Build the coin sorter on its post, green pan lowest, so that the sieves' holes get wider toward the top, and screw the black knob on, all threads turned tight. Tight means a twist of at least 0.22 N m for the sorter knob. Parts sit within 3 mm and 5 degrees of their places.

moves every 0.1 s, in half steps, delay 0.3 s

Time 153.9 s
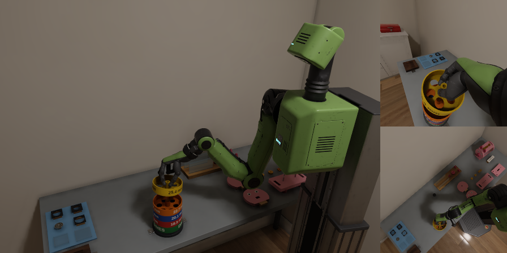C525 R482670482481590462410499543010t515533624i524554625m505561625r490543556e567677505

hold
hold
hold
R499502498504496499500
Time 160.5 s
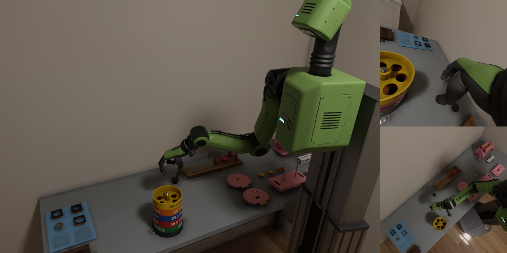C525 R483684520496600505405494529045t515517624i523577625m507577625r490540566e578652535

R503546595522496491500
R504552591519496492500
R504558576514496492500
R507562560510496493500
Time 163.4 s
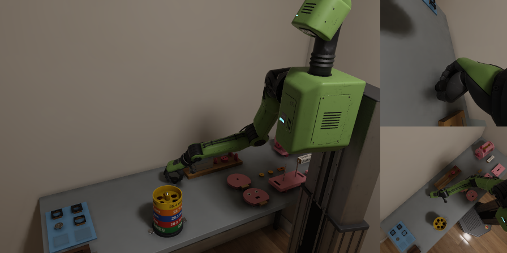C525 R486718555504595531401500513031t515526624i524571626m506571626r490540564e578648543

R500496500t501507499i499496500m500496499r500501498
R498470494504500499500t501507499r500501498
R495440489508496498500r500501498
R493414475512488499500r500501498
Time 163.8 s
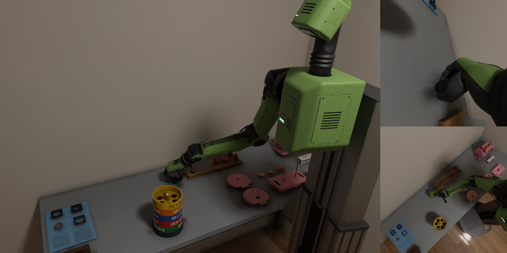C525 R486718555504595531401500513030t515525624i524570625m506571625r490541561e578648544

R492402459516482497500
R495406439513478496500t500508498i500496499
R496418424508478498500t500509498m500496499r500501499
R497430411502478499500r500501498
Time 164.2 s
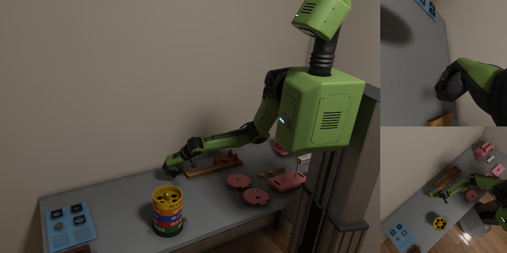C525 R485704552503593537400500507030t515525625i523570626m506570625r490542558e579646546

R496440403498478499500t501509498
R497450397496478499500
R497460392493478498500
R497464390491476498500
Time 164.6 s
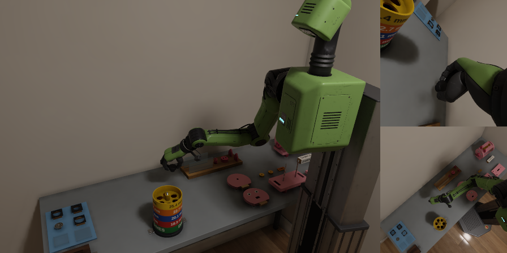C525 R484687536497591541400501491029t515526624i524570626m507570625r490543557e579648544

R497466390491476498500
R496468388489474499500
R494470389489472499500
R496474393491472498500
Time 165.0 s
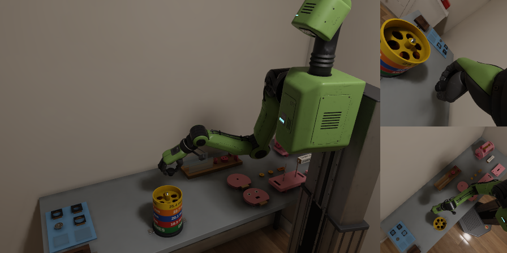C525 R483678513491593536403501474029t515526624i524570626m507570625r490543556e576654528

R496478401491474498500
R497488420494478500500
R500498444498482499500
R500502471499490498500
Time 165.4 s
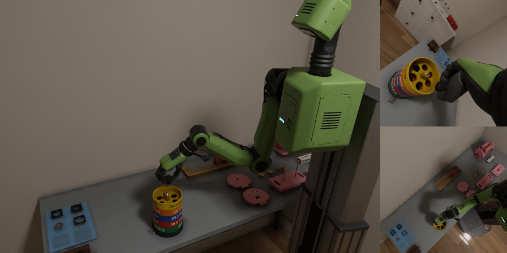C525 R482672491486595528411500455029t515526624i524570626m507570625r490543556e573658508

hold
hold
R501500498498500501500
hold
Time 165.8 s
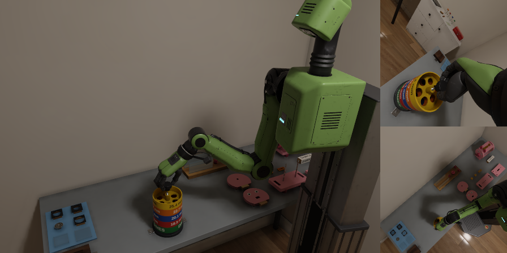C525 R482671481484596524416500446029t515526624i524570626m507570625r490543556e571658496

hold
hold
hold
R501510502
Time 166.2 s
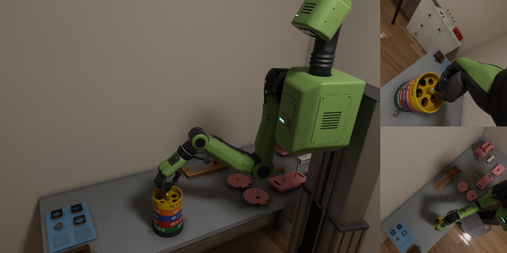C525 R482671480484596524416499446029t515526624i524570626m507570625r490543556e572658495

R501520502502500499500
R502520501
R500512500
R500510500
R500508500500502500500
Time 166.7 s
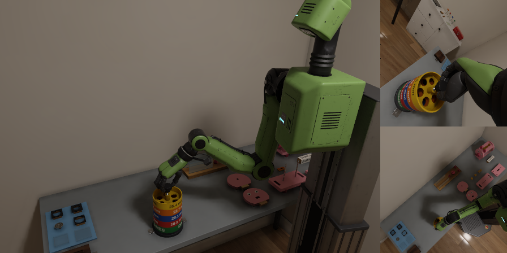C525 R482674481484596524416500446029t515526624i524570626m507570625r490543556e573659496

R500506500496506499500
R498502501493510496500
R499502502493512496500
R499502502493512496500
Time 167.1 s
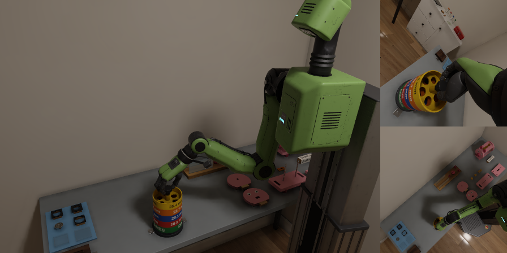C525 R482676481484596524416500446029t515526624i524570626m507571625r490543556e574659496

R499502502493512496500
R497502503493512496500
R497504505494512495500t503508499i499495499m499495499
R499504504495510497500
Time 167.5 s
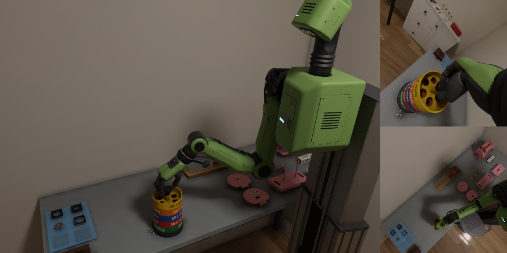C525 R482676481489597519411499454029t514526624i524570626m507571625r490543556e572659497

R499504502
R499504502499502498500
hold
hold
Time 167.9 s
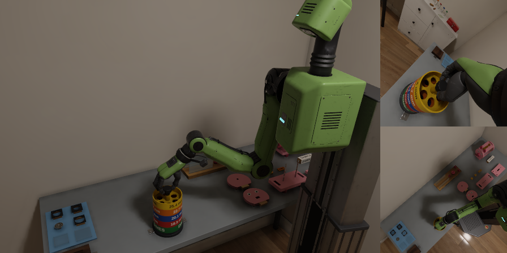C525 R482676481492598516408499460029t515526624i524570626m506570625r490543556e571658498

R493504498496506499500t501506498i499496499m500497499
R485506492489512497500t500502500i500499500m500499500
R471506479479524494500t501500500i500502500m500501500
R456506471473532493500t501501500i500504500m500504500
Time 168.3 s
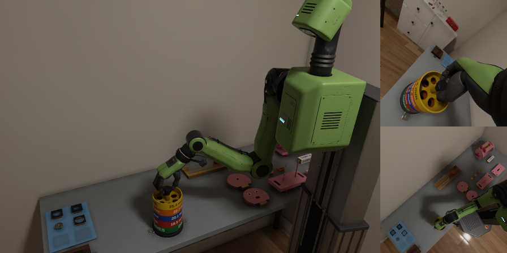C525 R482676481493599516408500461029t516526625i524570626m506570625r490543556e571658498

R445504475480524495500t503504499i500505500m500505500
R440504486491512498500t502509499i500505500m500506500
R446504508498508501500t496506499i500509500m500510500r500498504
R461504530501510502500t492502499i500507500m500507500r500499505
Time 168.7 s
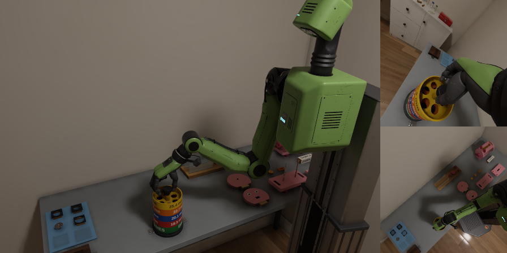C525 R478677478499600503403500476044t514511625i524571625m506570625r490543556e566657496

R489502541501514502500t491497499r500499505
R514500542501514502500t491496499r500499505
R538500529t492493499r500499505
R549502511t495489500r500499504
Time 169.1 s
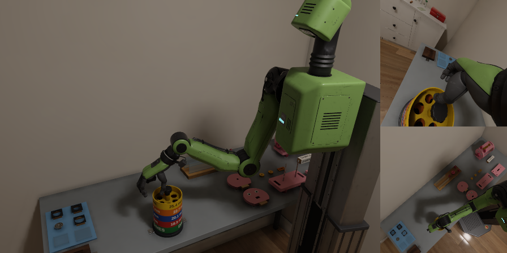C525 R468677478501600500401501485046t520518624i524579625m506580625r490542559e558655497

R549504490500494500500t500486501
R537502470500488500500t504486501
R513500459500484500500t507491501
R489500457500486500500t509497501
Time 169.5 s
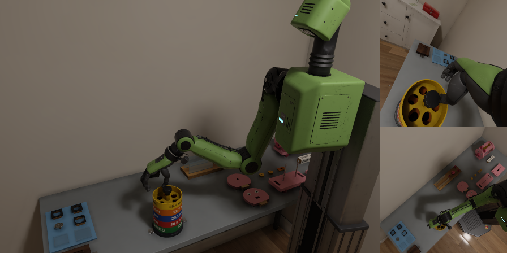C525 R473677484500600500400500491044t507521622i524580625m506580625r490541565e563657502

R466500470500492500500t507501501
R453500489t507505501
R453500510501506502500t503509501
R462502528501512502500t497513501
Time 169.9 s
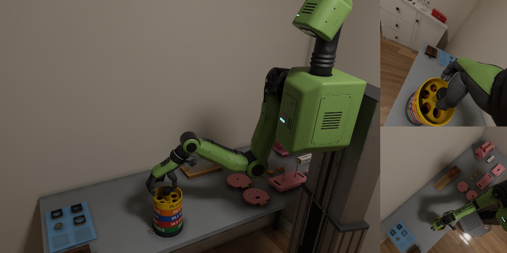C525 R477677477500600500402500482061t511504624i524580625m506580625r490540566e566657496

R485502540501514502500t492514500
R509504543500512500500t487510500
R535504534500508500500t487503500
R550504514502500499500t488495500
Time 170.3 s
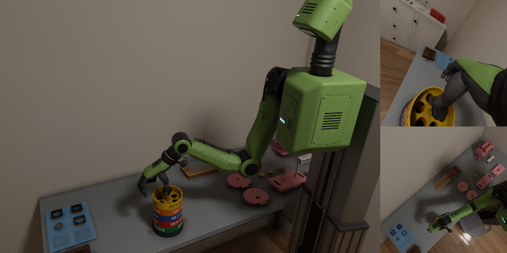C525 R469677477500600500401500485058t529508624i524580625m506580625r490540566e559656497

R552506491502492499500t492487501
R543506471500488500500t498481502
R519504459500486500500t503481502
R493504454500486500500t508488501
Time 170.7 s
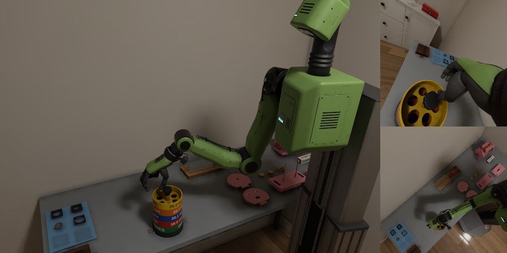C525 R473677484500600500400500491036t509529622i524580625m506580625r490540566e564657501

R465500466500490500500t512496501
R452500485500498500500t514504501
R448502509500506500500t511512501
R458502529501512502500t502516500
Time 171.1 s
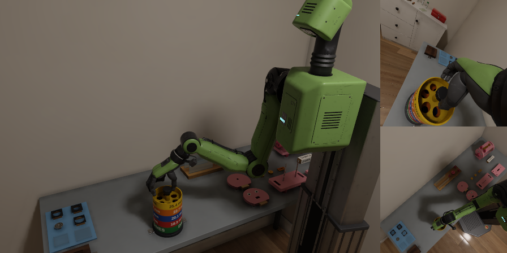C525 R477678478500600500402500482062t504504623i524580625m506580625r490540566e566657496

R483502542501514502500t497516500
R511504543501514502500t492511500
R537504533t491504500
R551506516t490496501
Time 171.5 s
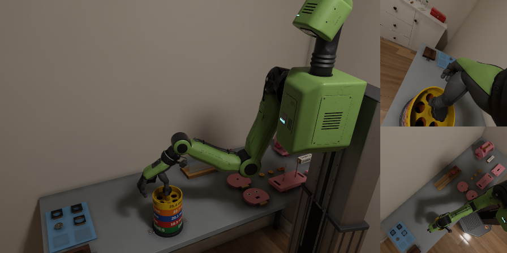C525 R468677477500600500401500485059t529506624i524580625m506580625r490540566e558655497

R552508491501492498500t487487502
R546508474501488498500t489477503
R534508475499490498500t498471504
Rt506467504
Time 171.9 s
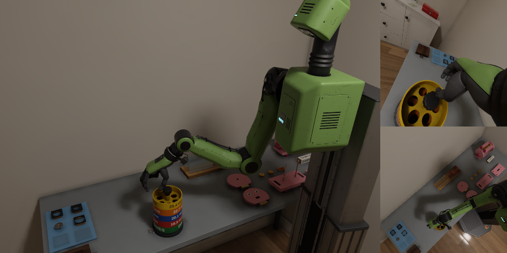C525 R472677484499600500400499492031t520534621i524580625m506580625r490540566e563657502

R510504491t513477502
Rt510494501
Rt506506501
Rt504511501
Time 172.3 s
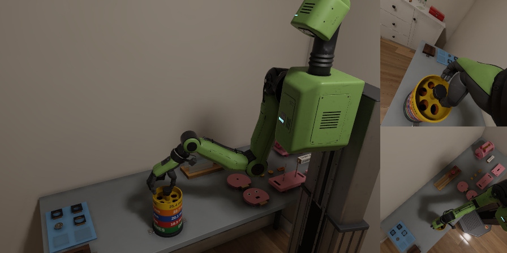C525 R478678480500600500401500485059t507507624i524580625m506580625r490540566e568658499

R501500504t501509500
R501500502t500506500
Rt500505500
R496500501500500500500t500505500
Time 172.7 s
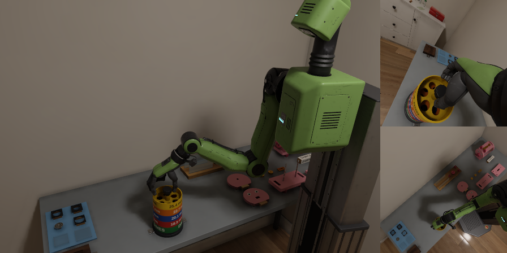C525 R478678480500600500401500485058t515508625i524580625m506580625r490540566e568658499

Rt500506500
R498500501t500507499
R495500489500496500500t500508499
R488500468500488500500
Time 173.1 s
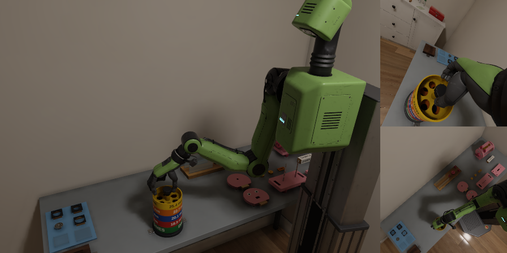C525 R478678481500600500401500486056t515510625i524580625m506580625r490540566e568658499

R474500462500486500500t500509500
R456500471t502511500
R446500495501502502500t500514500
R449500523501512502500t496514499
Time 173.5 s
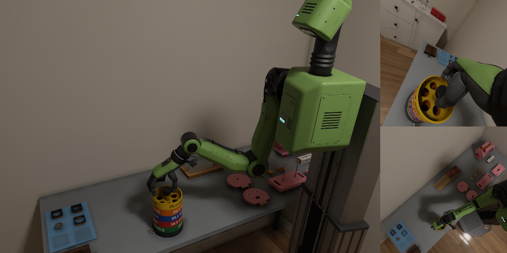C525 R478678478500600500402500482057t513508624i524580625m506580625r490540566e567658497

R469500544500516500500t493510499
R499502552500518500500t494503499
R527500542501516502500t498495500
R547498524t500492501
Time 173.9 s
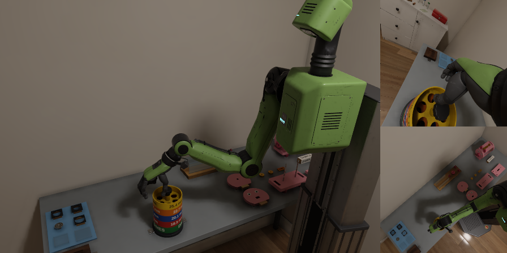C525 R468678477500600500401500483046t519519624i524580625m506580625r490540566e559656496

R550500500500498500500t502491501
R546502474499488498500t503490501
R528502454499482498500t505491501
R502500443500478500500t508494501
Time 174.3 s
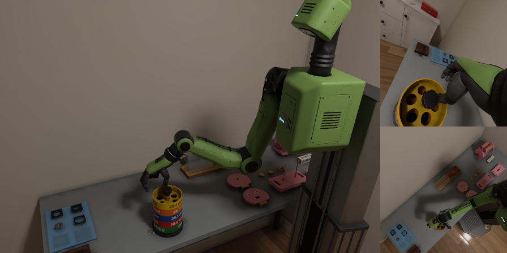C525 R472678485499600500400499493044t512521623i524580625m506580625r490540566e563657503

R475500451500484500500
R454502470500492500500t504501500
R448502501500502500500t501503500
R454500526500512500500t498505500
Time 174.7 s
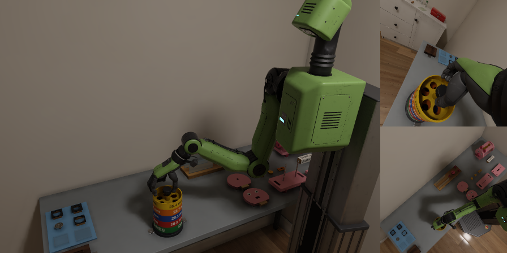C525 R477678476500600500402500480057t516508625i524580625m506580625r490540566e566657495

R474500545500520500500t495505500
R498500557500520500500t493504500
R527502550500516500500t491500500
R551504531t490496500
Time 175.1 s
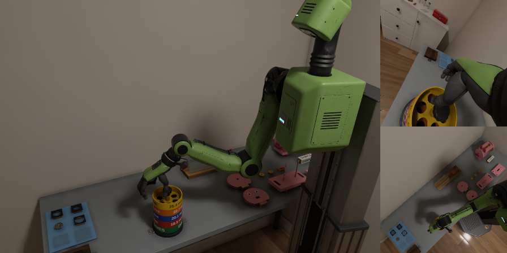C525 R468679476500600500402500482056t525510625i524580625m506580625r490540566e559656496

R561504501500496500500t492492500
R554500472500486500500t497490500
R530500452500480500500t500493500
R501500446500480500500t503495500
